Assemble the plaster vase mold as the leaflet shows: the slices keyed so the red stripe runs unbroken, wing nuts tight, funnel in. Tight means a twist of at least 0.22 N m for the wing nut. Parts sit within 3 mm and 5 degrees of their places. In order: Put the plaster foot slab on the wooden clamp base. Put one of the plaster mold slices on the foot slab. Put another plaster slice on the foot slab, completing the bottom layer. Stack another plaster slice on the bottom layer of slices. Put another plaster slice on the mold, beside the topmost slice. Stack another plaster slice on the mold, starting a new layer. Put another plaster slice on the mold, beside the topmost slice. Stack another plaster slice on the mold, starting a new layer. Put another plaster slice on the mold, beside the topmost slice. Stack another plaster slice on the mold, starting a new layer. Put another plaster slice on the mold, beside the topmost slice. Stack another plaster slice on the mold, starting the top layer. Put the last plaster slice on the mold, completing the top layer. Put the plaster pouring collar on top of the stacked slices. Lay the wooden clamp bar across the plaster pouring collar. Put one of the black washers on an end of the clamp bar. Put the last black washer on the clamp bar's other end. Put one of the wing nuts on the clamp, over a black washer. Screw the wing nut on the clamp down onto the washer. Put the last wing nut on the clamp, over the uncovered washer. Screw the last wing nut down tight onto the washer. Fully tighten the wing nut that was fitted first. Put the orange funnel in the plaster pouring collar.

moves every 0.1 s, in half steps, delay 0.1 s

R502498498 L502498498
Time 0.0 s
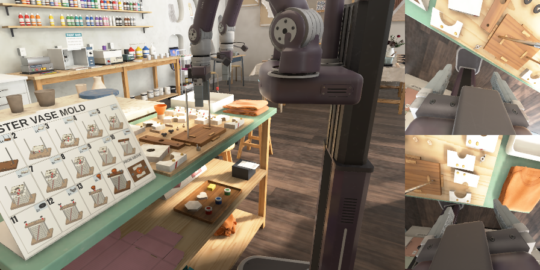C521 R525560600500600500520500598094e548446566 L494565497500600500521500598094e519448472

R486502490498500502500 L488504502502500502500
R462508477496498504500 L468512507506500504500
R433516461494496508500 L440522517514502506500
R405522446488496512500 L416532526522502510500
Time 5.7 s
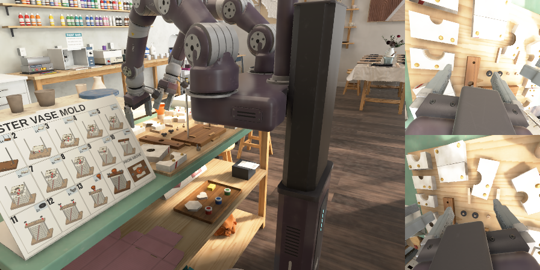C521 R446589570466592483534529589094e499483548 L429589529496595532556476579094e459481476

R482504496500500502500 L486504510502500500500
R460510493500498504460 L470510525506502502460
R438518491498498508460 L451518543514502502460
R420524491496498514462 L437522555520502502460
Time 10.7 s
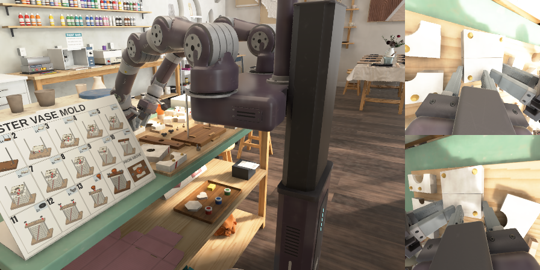C521 R418608566454587482529534590046e488512546 L409608550491587549558465573046e451515480

R496472482 L510468510
R496466482 L510462510
R496464482 L508460512
R496476482 L508472512
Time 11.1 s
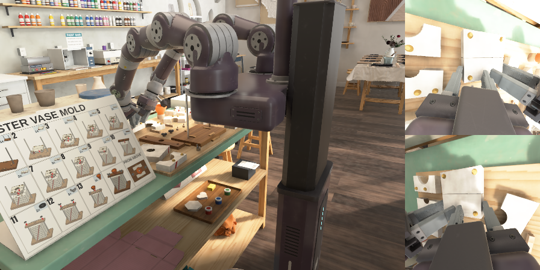C521 R418603566454587482529534589047e488506545 L409602550491587549558464573046e451509480

R496490482
hold
hold
hold
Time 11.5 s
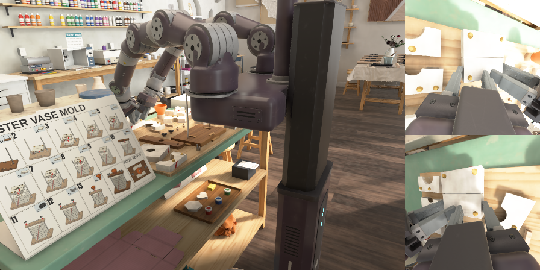C521 R418601566454587482529534589047e488505545 L409600550492587549558464573046e451508480

R494488480 L506484508
R492480476 L504476504
R489476472 L500470500
R485476468 L498470496
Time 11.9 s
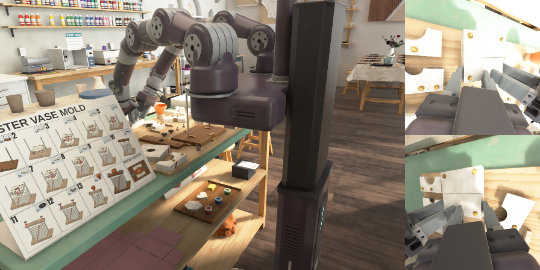C521 R417599565454587482529534589047e488503544 L409598549492587549558464573046e450505479

R483474466494494502500 L494470492502504500500
R479474462492492504500 L492470490
R477474460 L490468488502502500500
R479476460 L490470488
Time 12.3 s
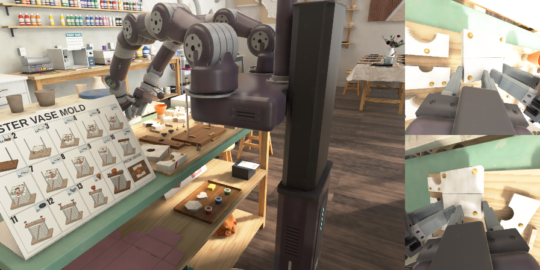C521 R414594561454587480528536589047e487500542 L406593545491587548558465574046e449499476

R485482468 L496480496
L504490504
hold
R496498484
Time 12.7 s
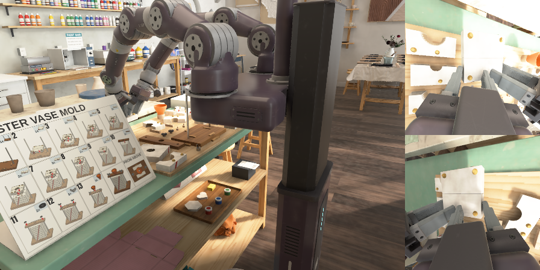C521 R412591558454586480528536589047e486498541 L404590542490587548558466574046e449498475

B500501499
B497509492
B493523481
B488537468
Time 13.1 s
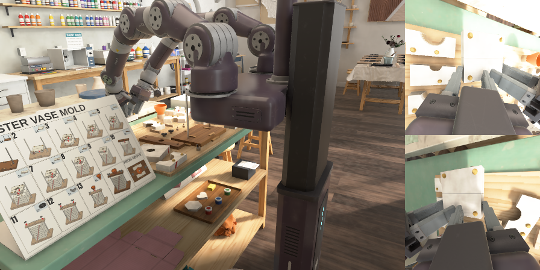C521 R414592559454586480529536589047e487498538 L405590543491588547559466574046e448497473

B486546460
B485550457
B486546460
B489536468
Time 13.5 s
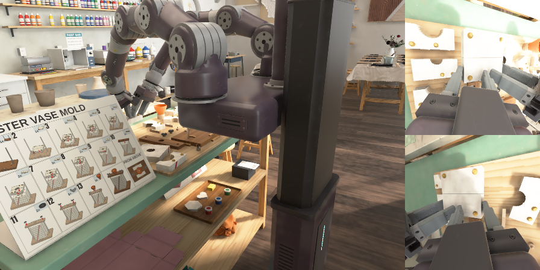C521 R421591551452586486539535585047e492498523 L410590536497587549567466566046e445497464

B493522481
hold
hold
hold
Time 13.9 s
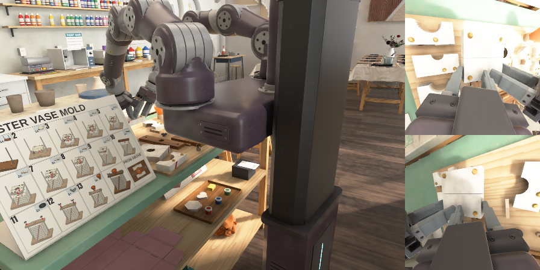C521 R423591549451586488543536583047e493499519 L412590535499587549570466563046e444498461

hold
hold
hold
hold
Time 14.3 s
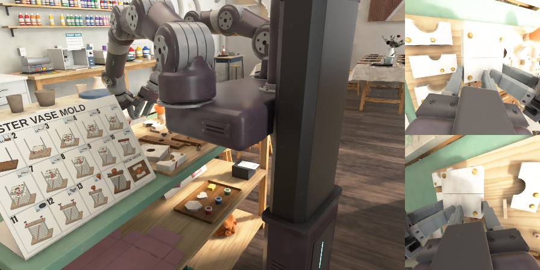C521 R424591549451586488543536583047e493498519 L413590535499587549570466563046e444497461

hold
hold
hold
hold
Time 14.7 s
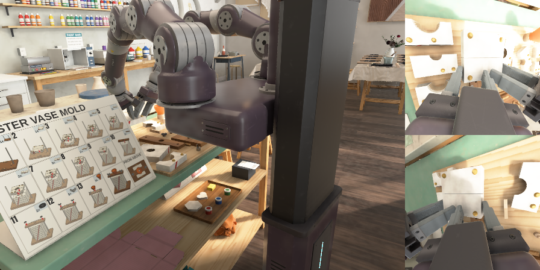C521 R424591550451586488543536583047e493498519 L412590535499587549570466563046e444498461

R502490482 L518488508
R510484482 L528482508
R516480484496494504500 L534478509504502498500
R520478484496492504500 L538474509
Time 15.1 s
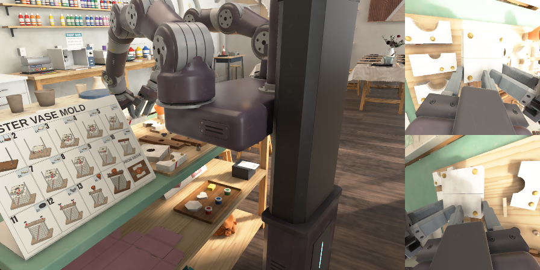C521 R426589549451586489543536583047e495495519 L415588535498587549570466563046e446494461

R524474484496492502500 L542470509
R526470484496492502500 L546468509502502498500
R530468485 L548464509
R532468485496492502500 L550462509
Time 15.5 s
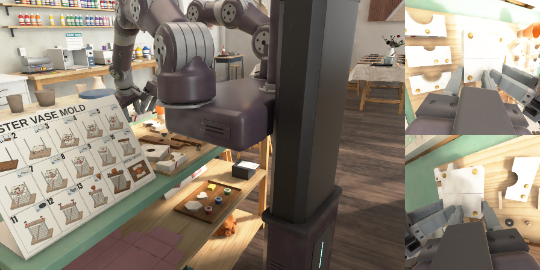C521 R432584549451586488542536584047e499487519 L422583535497588548568466565046e451487461

R534466485 L550462509504502498500
R534466485494492502500 L552464509
R534466485494492502500 L550464509504502498500
R532468485496490502500 L550464509
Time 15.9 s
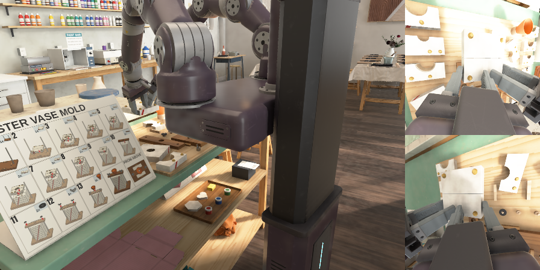C521 R441577550451586486540536584047e505479519 L431576535496587548567466566046e457479460

R532468485 L550462509504502498500
R534466483496492502500 L550460509
R534466483 L550460509504502498500
R534468483494492502500 L550460509504502498500
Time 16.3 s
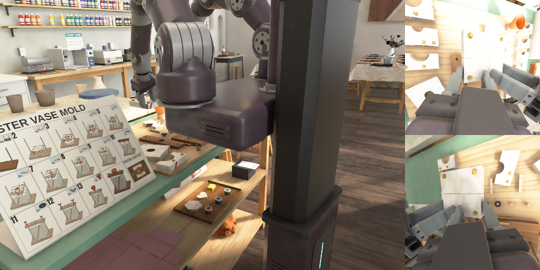C521 R450571550451586486538536585046e510472518 L439570535496587548566466567046e463472459

R534468485 L550462511504502498500
R534468485496492502500 L548462511504502498500
R532468485496492502500 L548460511504502498500
R534468483496490502500 L550460509504502498500
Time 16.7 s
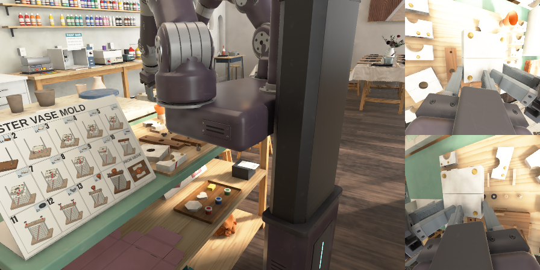C521 R458564550452586485537536586046e516466517 L448563535495588548565466568046e468467457

R534468483 L552460509504502498500
R534470483496492502500 L552462511506502500500
R534470483 L550462511506502500500
R536470483496492502500 L552462511506502498500
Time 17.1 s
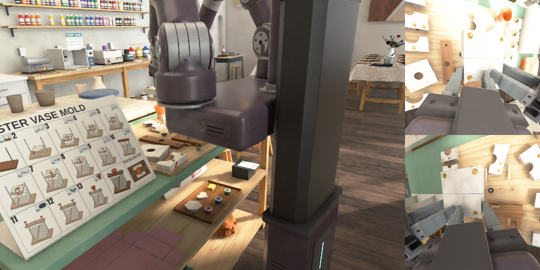C521 R467558550452586484535535587047e522460514 L457557535494587548564466570046e474461455

R536470483496492502500 L554462511506500498500
R536472483494492504500 L554464509
R536474481494490504500 L556466507506502498500
R538476481 L558468507506502498500
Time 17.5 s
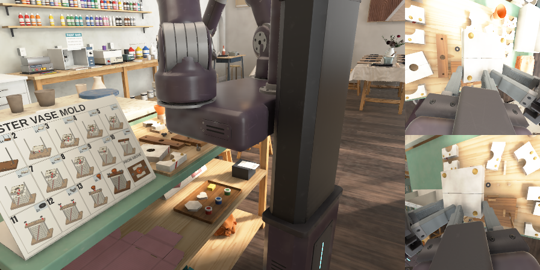C521 R476551550452586483533535588047e528456512 L466551535492587548562466571046e479458453

R540480481496492502500 L558470507506502498500
R542484479496492502500 L560476505506502498500
R542490479496490502500 L562482505506502498500
R542498477 L562490503506502498500
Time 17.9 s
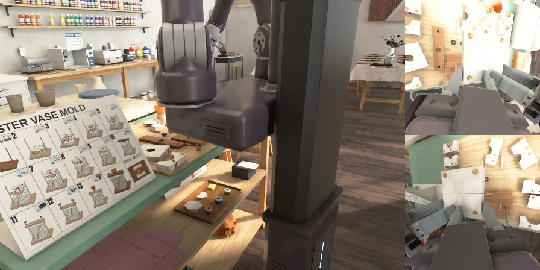C521 R486547549452586483531535589047e534453510 L476547534491587548560466573046e485455451

R542506475494492502500 L560500501506502498500
R540514475494492502500 L558508501
R536524475496492502500 L554516501508504498500
R530532473 L548524501
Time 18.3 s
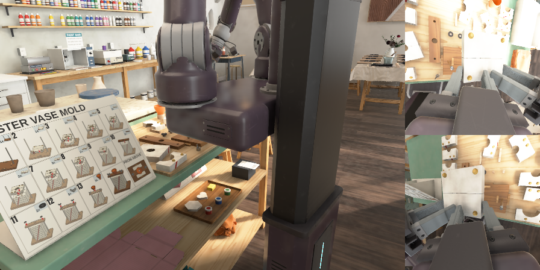C521 R496549548452586482529535589047e538453510 L487549533490587548559467574046e491456451

R524540472 L540532501
R516546474 L532536501506506496500
R510550474494498502500 L526540502506508496500
R506550476 L520542504
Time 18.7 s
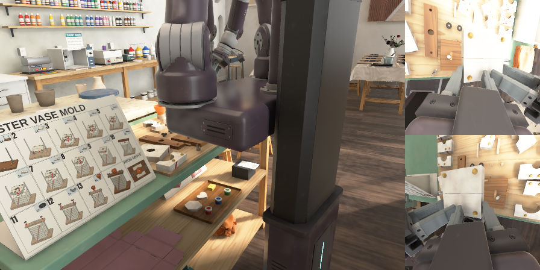C521 R502558547453586482528535590047e539456514 L493558531490587548559466573046e493461453

R502550478496498502500 L516542506506508498500
R500550478496498502500 L514540508506508498500
R500550480496498502500 L514540508506508498500
R498550480496500502500 L512542508506508498500
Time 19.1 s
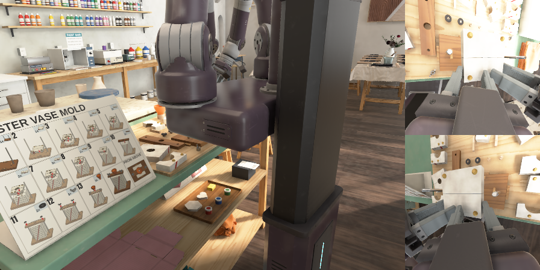C521 R503569546452586483530534589047e539462518 L494568531491587549560466572046e494469456

R496550480 L510542510506508498500
R496550482494500502500 L508542510
R496550482 L508542510504506498500
R494548482496498502500 L508538512504506498500
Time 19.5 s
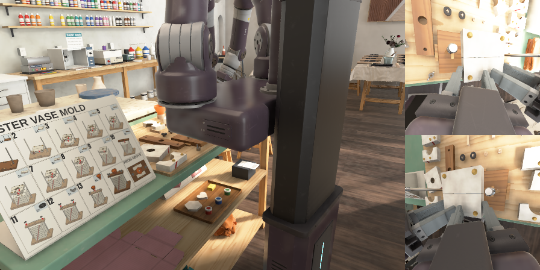C521 R504580546452586483532535588046e538470523 L494579531492587549562466571046e494478457

R494530482 L508520512
R494510482496498502500 L508500510
hold
hold
